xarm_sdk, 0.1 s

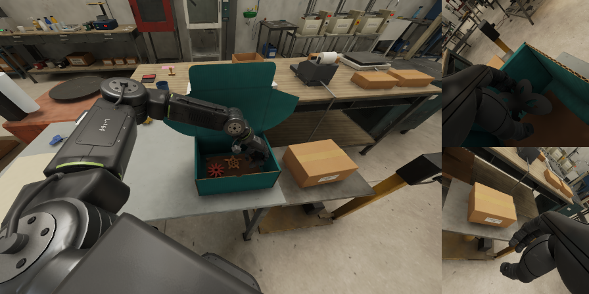R 383 -377 251, 0 0 -100, 100 0 0, 25, tips 13 21 104, 18 58 105, 3 57 105, -11 58 102, -23 60 91. L 504 60 112, -1 0 -100, -42 91 0, 44, tips 12 -10 104, 21 -69 105, 5 -65 105, -9 -36 47, -19 -35 43. Base. Head 25 48. Camera 125 32 579, 61 28 -74, 42 -91 0
right.set_servo_cartesian([382.6, -377.1, 250.5, 179.9, -0.2, 90.3])
right.set_gripper_position(259)
right.move_thumb(12.7, 20.5, 104.2)
right.move_index(17.7, 58.1, 105.2)
right.move_middle(3.5, 57.4, 105.1)
right.move_ring(-10.7, 58.0, 102.4)
right.move_little(-22.9, 59.9, 91.3)
left.set_servo_cartesian([504.4, 60.2, 111.9, 179.8, -0.3, -155.0])
left.set_gripper_position(465)
left.move_thumb(11.7, -10.3, 104.4)
left.move_index(21.0, -69.2, 104.7)
left.move_middle(5.0, -64.8, 104.7)
left.move_ring(-9.0, -36.4, 47.1)
left.move_little(-18.6, -35.2, 43.1)
base.move(0.0, 0.0, 0.0)
head.move(25.0, 47.9)

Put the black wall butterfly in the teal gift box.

right.set_servo_cartesian([382.8, -377.4, 250.3, 179.9, -0.2, 90.3])
right.move_thumb(12.7, 20.6, 104.2)
right.move_index(17.6, 58.3, 104.9)
right.move_middle(3.5, 57.3, 105.1)
right.move_ring(-11.0, 57.5, 102.5)
right.move_little(-23.1, 59.3, 91.6)
left.set_servo_cartesian([506.4, 57.5, 76.3, 179.9, -0.1, -154.9])
left.set_gripper_position(311)
left.move_thumb(13.6, -20.0, 103.5)
left.move_index(20.4, -63.3, 104.6)
left.move_middle(4.9, -63.7, 104.6)
left.move_ring(-9.1, -36.5, 46.9)
left.move_little(-18.2, -35.2, 43.0)
base.move(0.1, 0.1, 0.0)
head.move(24.8, 47.9)
